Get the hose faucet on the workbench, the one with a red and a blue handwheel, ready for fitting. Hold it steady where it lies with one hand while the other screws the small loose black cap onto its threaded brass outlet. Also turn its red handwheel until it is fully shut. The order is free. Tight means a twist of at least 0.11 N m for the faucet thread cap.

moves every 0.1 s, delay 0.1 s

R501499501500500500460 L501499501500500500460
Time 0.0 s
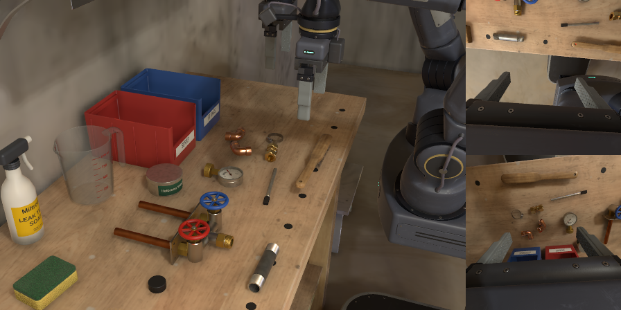C530 R525607540500600500465500406110e598554569 L536603473500600500535500594110e610549449

R499503496497504499460 L497503498502496498460
R494510489493510497460 L491508493504489496460
R488518482488517495460 L482515488506481493500
R483523476483522493460 L475519484509475491500
R481526472481525492460 L472522482510471490500
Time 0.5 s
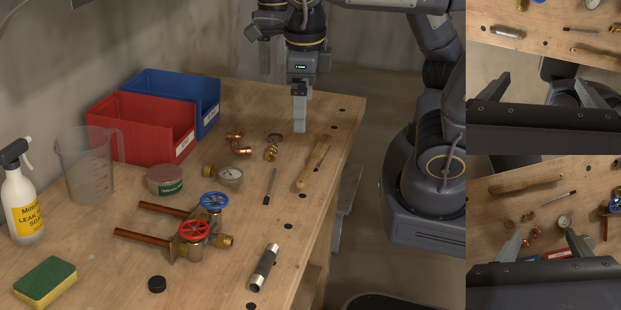C530 R522612535504599488449492414067e594556569 L530608469507599507516491598110e605548451

R480526471480526491462 L471522481510470490500
R481525471480525491500 L472522481510471490460
R480524472480526492500 L471522481510471490464
R479525472481526492500 L470522482510471490500
R478524472481526492500 L470521483510472490500
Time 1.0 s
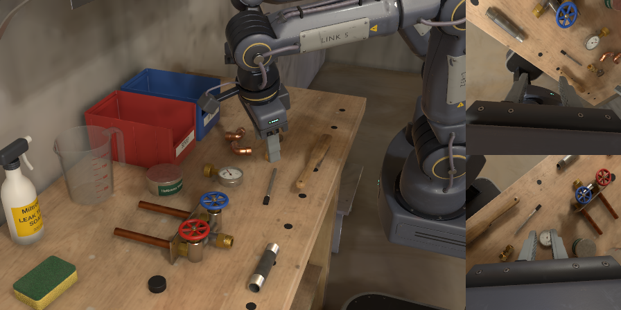C530 R511626520505588452415479452022e583564571 L514620459515593532462476589045e583550455

R478524472481526492500 L470520482510471490500
R477525473480526492500 L468521481510470490500
R478526473481525493500 L468521481510471490500
R478529473482524493500 L468521482511471490500
R479532472483522493500 L468522482511471490500
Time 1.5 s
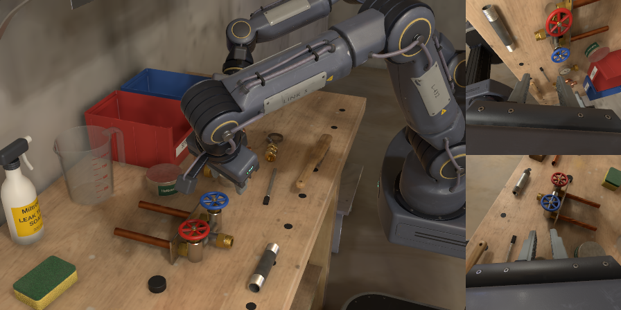C530 R498639505489567427401485501022e575572573 L497631449509583555419474552044e561560452

R479537471484521493500 L467524480510470490500
R483536474487518495500 L467526480510472490500
R487532478490514496500 L467529480510472490500
R492521486494509498500 L467534480510473491500
R497509494497504500500 L467537480509473491500
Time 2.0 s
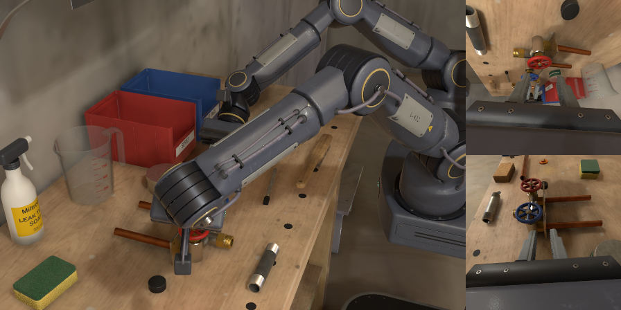C530 R489657492471551419406500534022e566586573 L480645439491571570401487501044e546578443

L470536482508476492500
L476529485506481494500
L484519491504487497500
L493508496
hold
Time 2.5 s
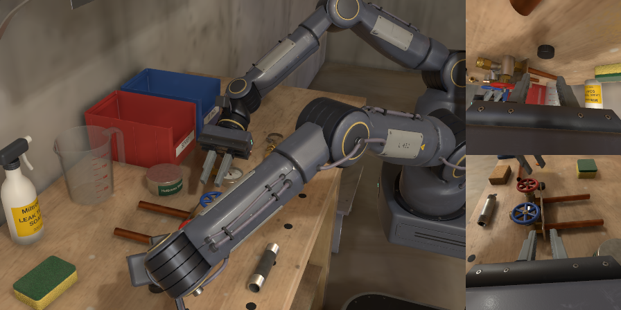C530 R488658491469550419407500536022e564588574 L467660431475564573406500467044e539596435

hold
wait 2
R502499500
R503498501 L502497502
hold
hold
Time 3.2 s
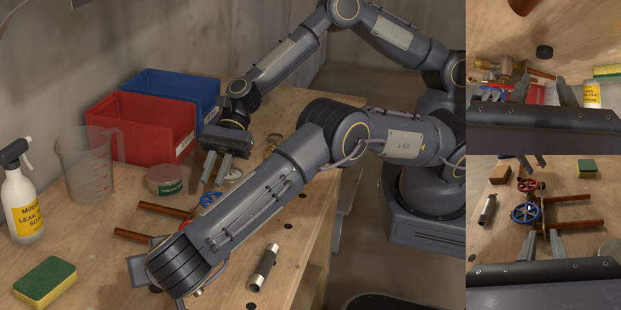C530 R488658491469550419407500536022e564588574 L467660431474564572406500467044e540596435

L502499501
hold
R501500500 L501501501
R500504496 L500513503500500499500
R498510491 L499525505
R497513487 L500529505
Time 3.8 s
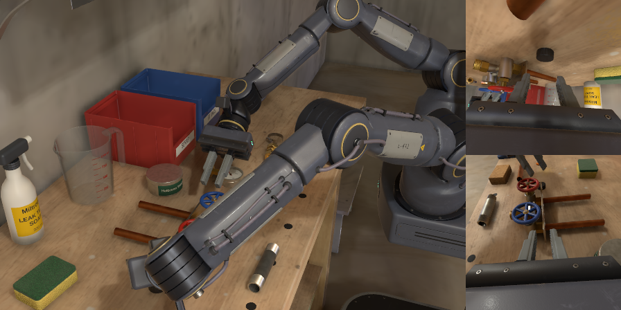C530 R488659490469550419407500536022e564588573 L467663432475564572406500467044e539597435

R496512487 L500524503
R497509488 L501516502
R497507490 L501511501
R498504492 L502505501
R499503494
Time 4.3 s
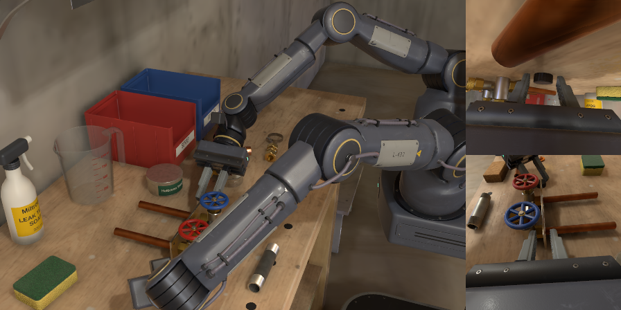C530 R486665484469550419407500536022e561595568 L466674432475564572406500467044e537603435

R499501496
hold
hold
R502499501500500500478 L502501501500500500460
L502501501500500500460
L502501501500500500460
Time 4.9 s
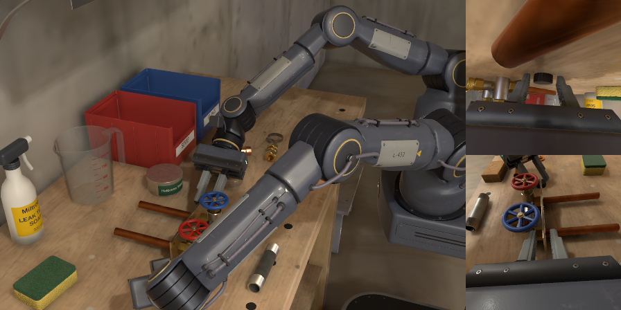C530 R485665482469550419407500536022e561596566 L466674432475564573406500467044e537603435

hold
L501501501499500500461
hold
hold
hold
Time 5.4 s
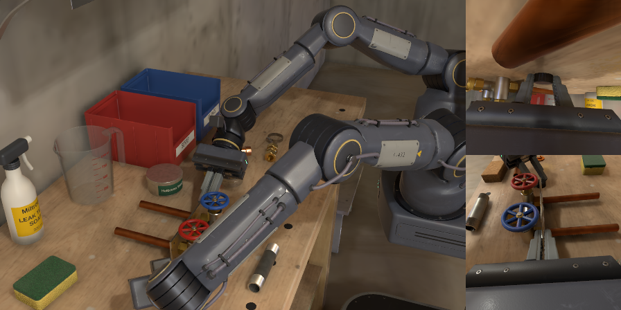C530 R485665482469550419407500536004e561596566 L466674432475564573406500467031e537603435

hold
hold
L503487502498501501500
L506472503497504504500
L510459505495507508500
L514458506493511511500
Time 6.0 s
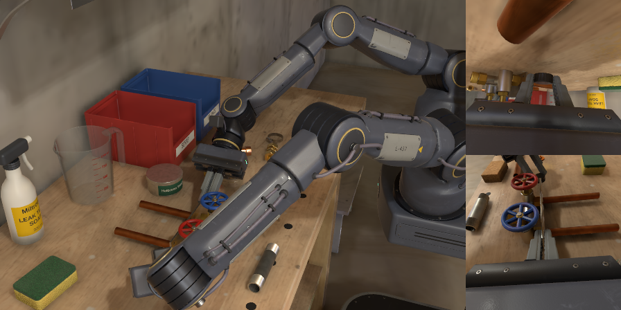C530 R485665482469550419407500536004e561596566 L467667433475565572405496470031e538599436

L517464508490515514500
L519474509488518516500
L522484509487519519500
L523489508486521521500
L524492508485522522500
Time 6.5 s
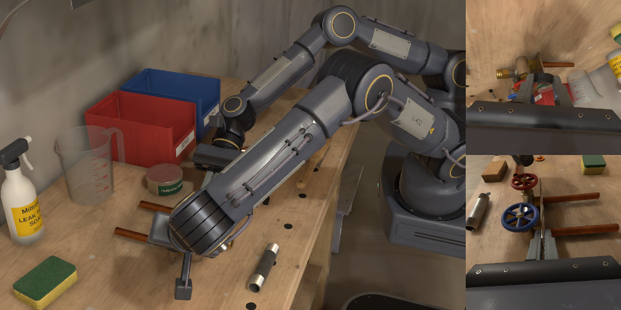C530 R485665482469550419407500536004e561596566 L476653437475571565406465502031e547579441

L523492509485522521500
L523492509485522521500
L523492509485522522500
L522492509485522522500
L522491509485522521500
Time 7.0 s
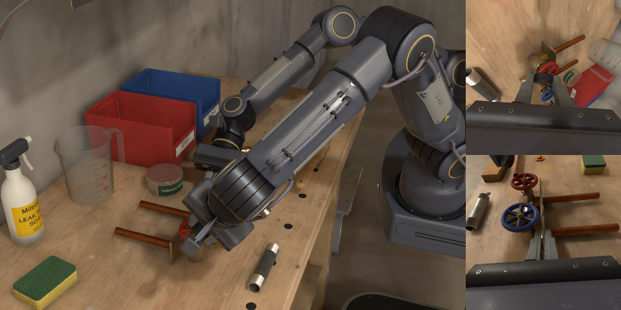C530 R485665482469550419407500536004e561596566 L488650441469577556435440547031e561564444

L523491509485522521500
L523492509485522521500
L522493510486522522500
L520496510486521521500
L517503513486520520500
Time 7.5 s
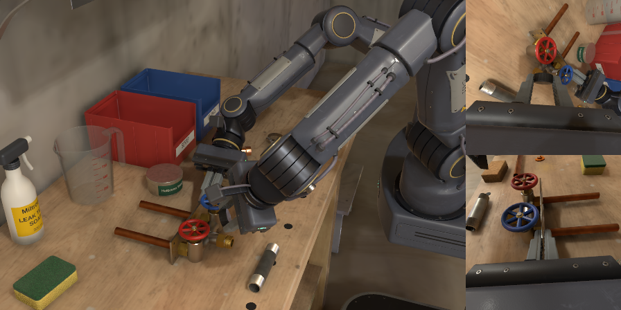C530 R485665482469550419407500536004e561596566 L498646446460577549484441579031e576555447

L513512515487519518500
L509522518489517517500
L507529519489516516500
L505529518491513513500
L503524514493510509500
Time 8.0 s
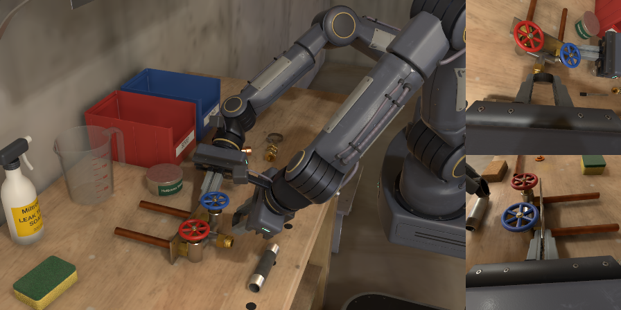C530 R485665482469550419407500536004e561596566 L503656454451574547526461588031e580553448

L502514508496506506500
hold
hold
hold
L500509502497500494500
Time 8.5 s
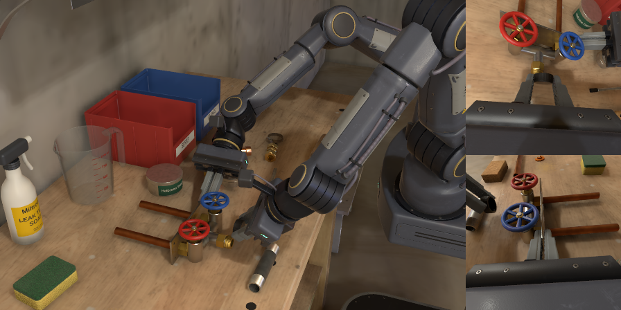C530 R485665482469550419407500536004e561596566 L504661457449572547534467588031e577555446

L499519503495500489500
L499522503495500488500
L500516501495499490500
L500509500497500493500
L499503501498500496500
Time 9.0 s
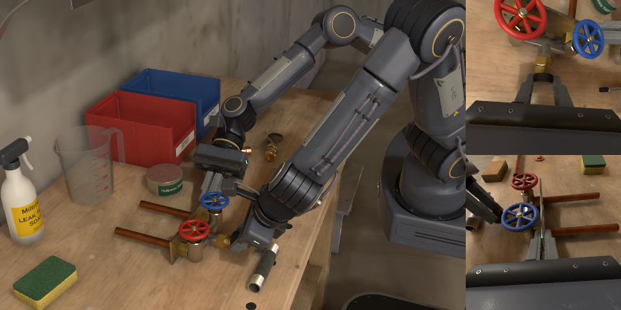C530 R485665482469550419407500536004e561596566 L503670458462583541529468590031e571558446

L499500501499500498500
L499500502
L500501501501500501500
L500502501501500503500
L500502501502500505500
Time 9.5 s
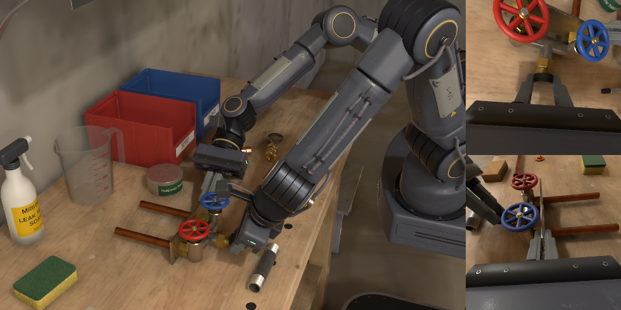C530 R485665482469550419407500536004e561596566 L502671458464584541528468591031e569558447

L500501502503500507500
L500500502504500510500
L499500503504500511500
L499499502503500509500
L498498502502501506500
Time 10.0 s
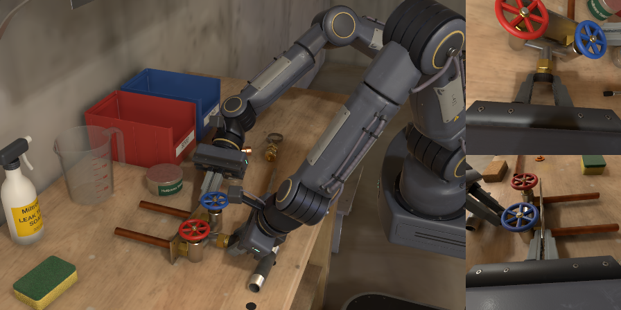C530 R485665482469550419407500536004e561596566 L501672458452575545533468589031e570560442

hold
hold
R501499500 L500498502501500501500
hold
hold
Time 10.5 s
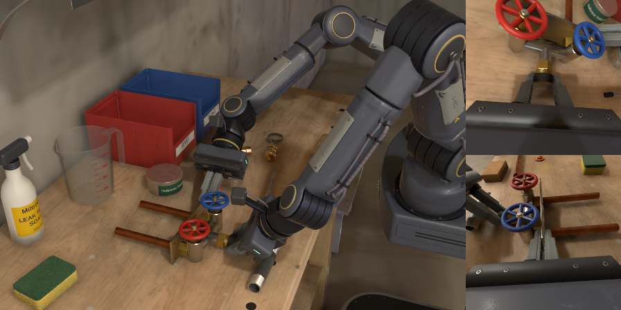C530 R485665482469550419407500536004e561596566 L501672458449573546534468588031e570561441

L500498502492501504500
L499498502484501507500
L499498502481501508500
L500497501482501508500e507494504
L501497501486501507500
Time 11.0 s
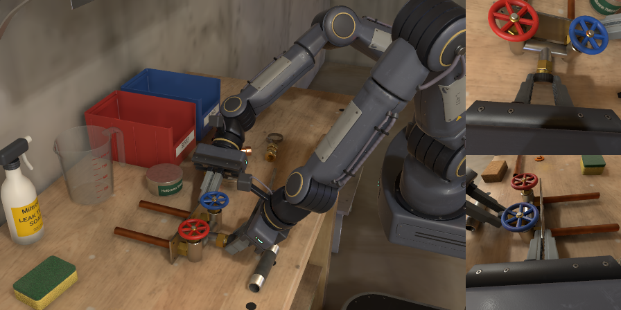C530 R485665483469550419407500536004e561596566 L500672458443577530536490593031e573559442

L501498501490501504500
L501498502494500503500
L501498502495500503500
L501498502495501503500
L502499502495501502500e495497512
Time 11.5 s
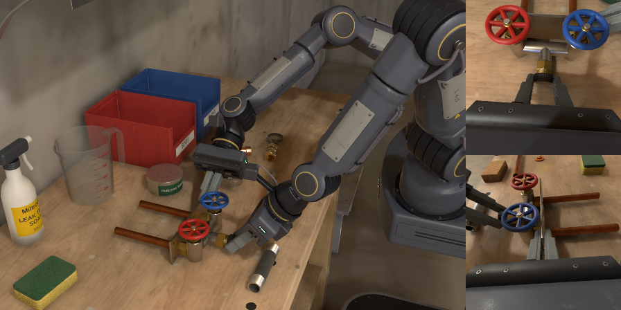C530 R485665483469550419407500536004e561596566 L500672458438577518536506593031e574557444

L503501503495501502500e489496521
L502500502495501502500e486494529
L503501503495501501500e482495536
L503501502494501501500e479496543
L502500502494501502500e479498547
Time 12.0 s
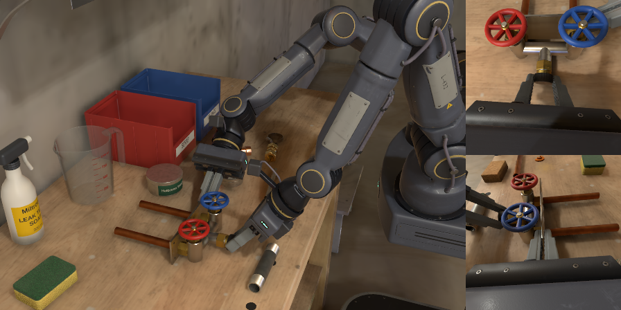C530 R485665482469550419407500536004e561596566 L500672458436576511535516592031e569555456

L502500502493501502500e480501547
L501499502493501502500e483504545
L501499502493501502500e484506542
L501498501494501502512e487507535
L501498501496501502500
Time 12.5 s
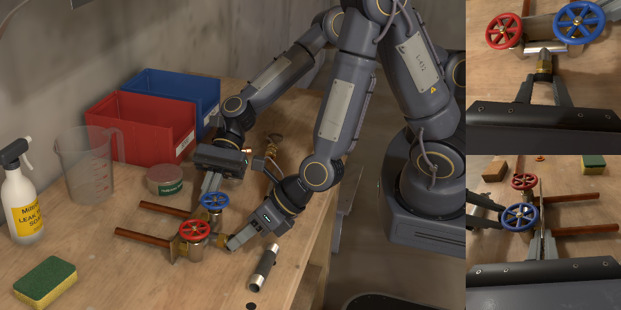C530 R485665482469550419407500536004e561596566 L501671458432574502534529589031e560555478

hold
hold
hold
hold
L501499501504500499500
L500499502514500495500
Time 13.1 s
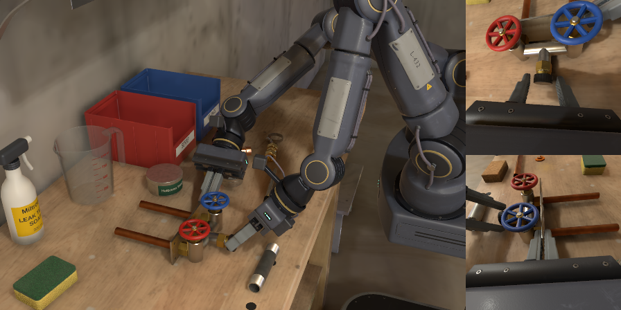C530 R485665482469550419407500536004e561596566 L500671458431573501535531588043e558556484

L499497502522500492500
L498494500527500490500
L499495500531500488500e493510473
L501498500534501486493
L502500501536501485500
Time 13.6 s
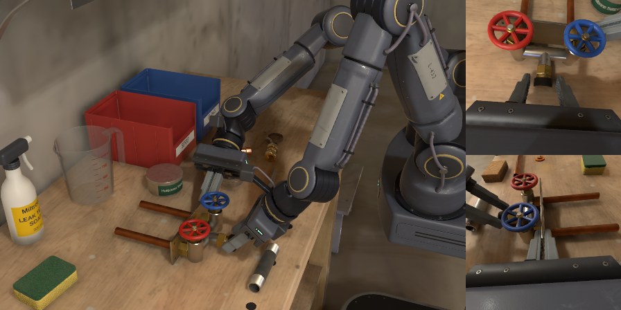C530 R485665482469550419407500536004e561596566 L499670459441575530536491593043e561556466

L503500500530500487478
L503500500517500492500
L502498501
hold
L501499501
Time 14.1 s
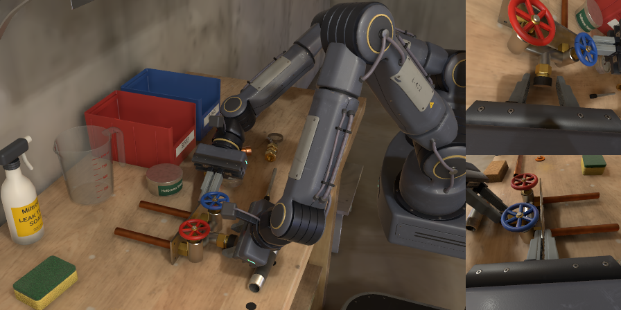C530 R485665482469550419407500536004e561596566 L500670458455567559531450581042e550565460

hold
L501499502494500503500
L501498502482500508500
L500498503471500512500e527475516
L500498503467500514500
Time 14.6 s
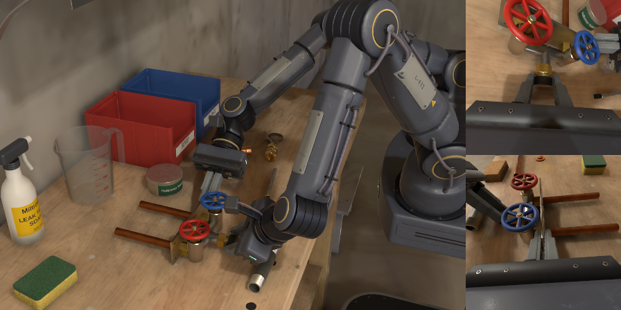C530 R485665482469550419407500535004e561597566 L500670458451571551533461586031e554562462

L500498503468500513500
L502499503472500511500e511490521
L503500503473501510500e493498546
L503501502475501509500e480508568
L503501502478501508500e474521584
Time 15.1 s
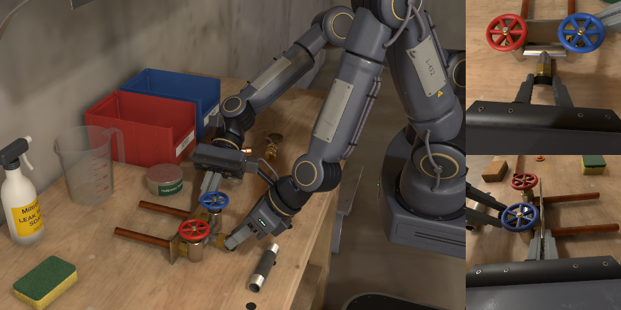C530 R485665482469550419407500536004e561597566 L500670459435575510535518592031e562554474

L502501502479501508510e474536595
L501499502485501506505e484533571
L501499501492501502500
L501499500498500500500
hold
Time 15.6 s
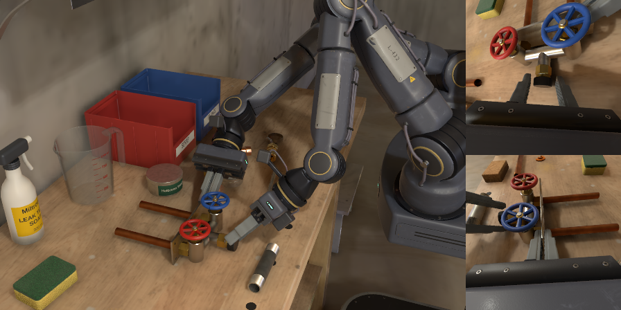C530 R485665482469550419406500535004e561597566 L500670459427567489532548582041e553566509

hold
L501499500501500500507
L501500500510500496500e501488475
L500500501523500491500
L500499500531500488500
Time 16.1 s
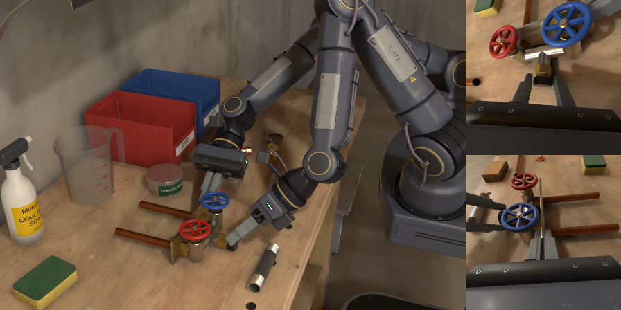C530 R485665482469550419406500535004e561596566 L500670459428569492533543584036e553564506

L500497498533500488500e510485424
L500497498533501488500
L501498500533501487493
L502499500533501486500e472524476
L503500499533500486478
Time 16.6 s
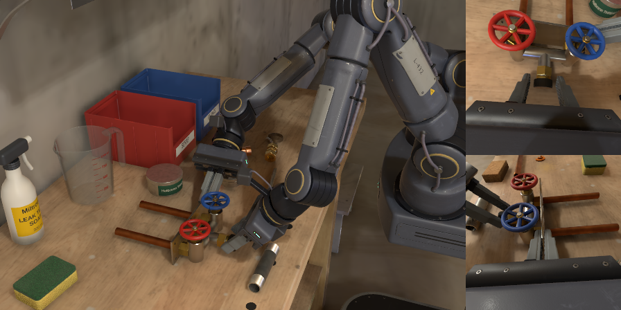C530 R485665482469550419407500536004e561596566 L499670459444575535536485592043e554559474

L503500500524500490500
L503499500512500495500
hold
hold
L502499502490500504500
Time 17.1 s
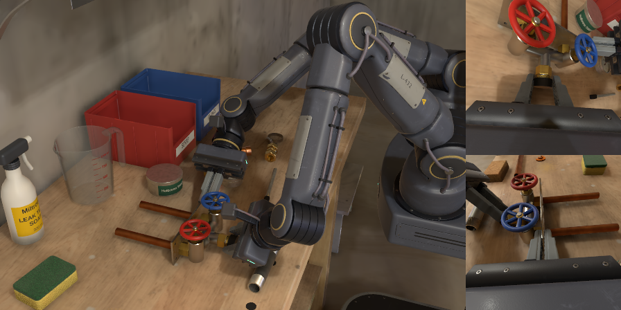C530 R485665482470550419406500535004e561596566 L499670458454566559531450581031e545568466

L501499502477501509500
L501499503469501513500e526474524
L501499503467500514500
L502499503468500513500e521483525
L503501503468501512500e505497547
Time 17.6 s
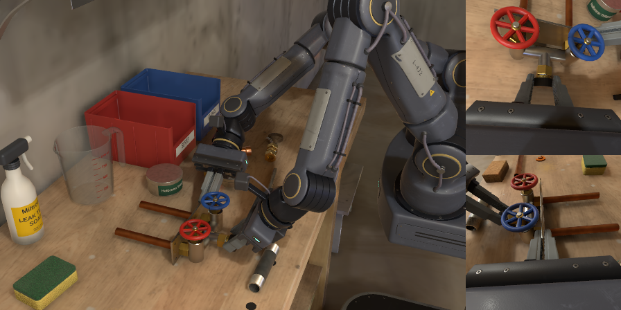C530 R485665482470550419406500535004e561597566 L499670459442576531536490593031e556558474

L503501503467501512500e489514574
L503501503466500512510
L503500502476500508505
L502500501488501504500
hold
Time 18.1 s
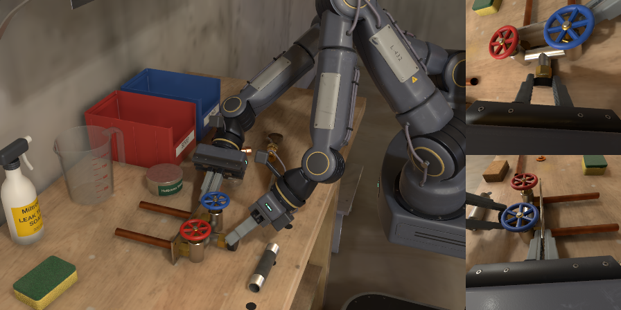C530 R485665482470550419406500535004e561597566 L500670460427568490531546583035e553566509

hold
hold
L501499501501500499507
L501499501510500496500e503486474
L501499500523500491500
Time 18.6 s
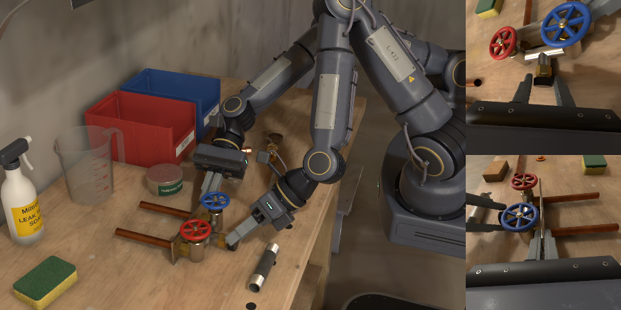C530 R485665482470550419406500535004e561597566 L500670459427567489532548582036e553567510

L500499499531500488500e513471416
L500497498533500488500
L500497499533501488500e496502449
L501498499533501487493
L502501500533501485500
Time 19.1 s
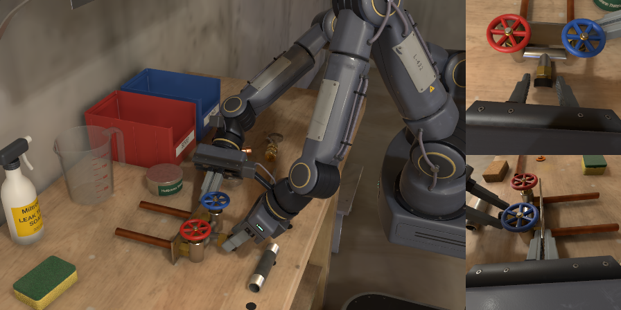C530 R485665482470550419406500535004e561597566 L499670459440576526536497593043e556558477

L503501500533500485478
L503500500525500490500
hold
hold
L503499501499500500500
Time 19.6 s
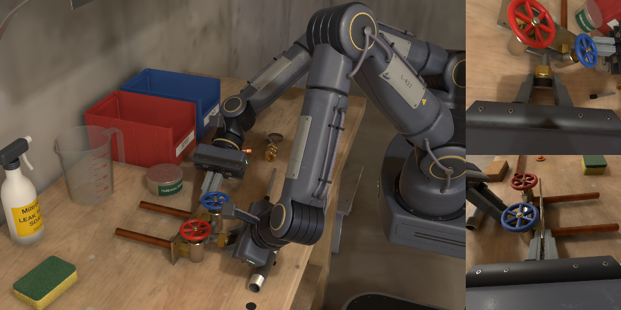C530 R485665482470550419406500535004e561596566 L499670458454566559532450580031e545568466

L502499501490500504500e506491511
L502498502477500509500
L502498502468500513500
L502498502467500514500e528476524
L502499502467500513500
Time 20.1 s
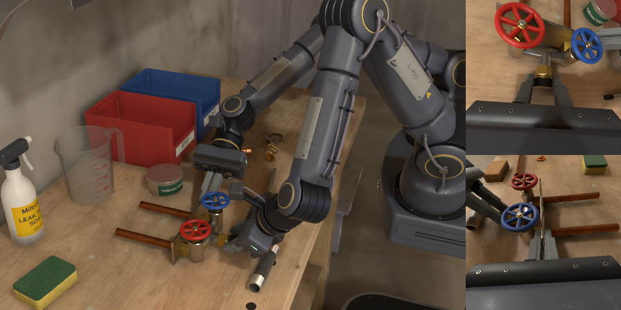C530 R485665482470550419406500535004e561597566 L499670459446574540535476591031e552561472

L503500503467500512500e505497548
L503501503467500512500e490514575
L503501503467500512500
L502500502475501509500
L502499501488501504500
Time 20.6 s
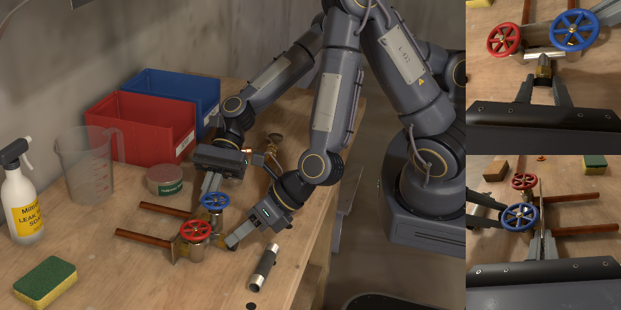C530 R485665482470550419406500535004e561597566 L499670459429570496533538587031e554562502

hold
hold
L502499500499500500510
L502499500499500500505
hold
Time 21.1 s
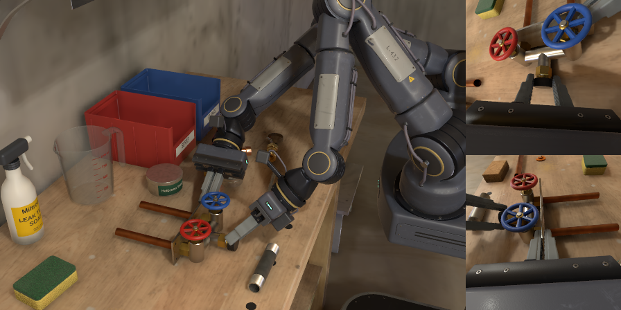C530 R485665482470550419406500535004e561597566 L500670460426567489532548582031e552567511

hold
L501499501504500498507
L501500501516499493500e506478457
L502499501528499489500
L501498499533499488500e513475416
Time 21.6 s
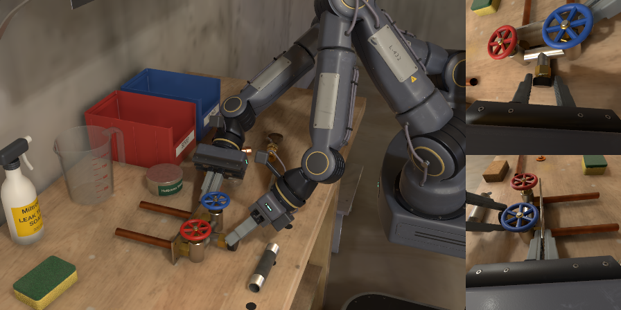C530 R485665482470550419406500535004e561597566 L500671460429571495533539586040e553563504

L500497498533500488500
L500498499533501488500e489508457
L502498499534501487493
L503500500534501486500
L503500500530500487478
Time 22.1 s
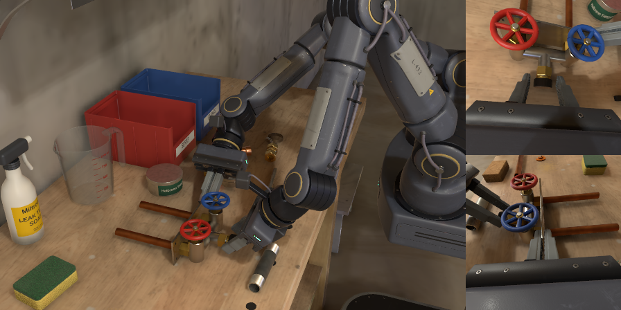C530 R485665482470550419406500535004e561597566 L499670459445574538535479591043e553560473

L503500500519500492500
hold
hold
hold
hold
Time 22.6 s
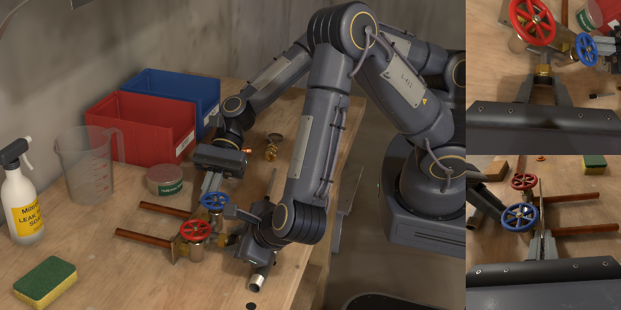C530 R485665482470550419406500535004e561597566 L500670458454567559530450581031e546568466

L501498502496500502500
L501498503484500507500e512485516
L500498503473500511500
L501498503467500513500
L501498503466500514500e526480524
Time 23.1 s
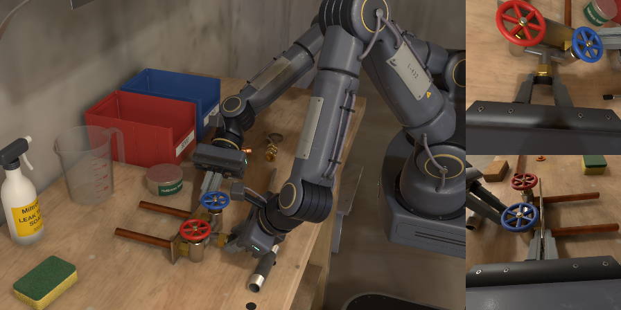C530 R485665482470550419406500535004e561597566 L500670459447575540534476591031e551562472

L502499503466501513500e515490537
L503500503468501512500e497507564
L503501503467500512500
L503500503470500511510
L502499502482501506505
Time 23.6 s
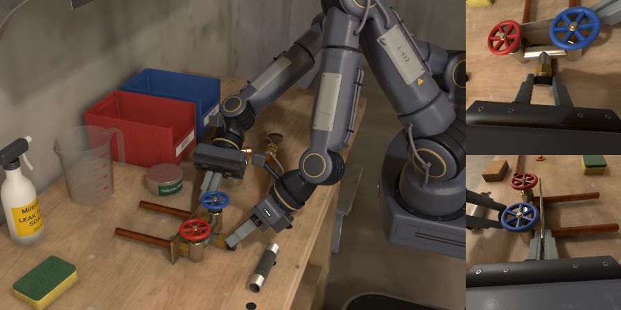C530 R485665483470550419406500535004e561597566 L500670459429570495532538587031e555561498

hold
hold
hold
hold
hold
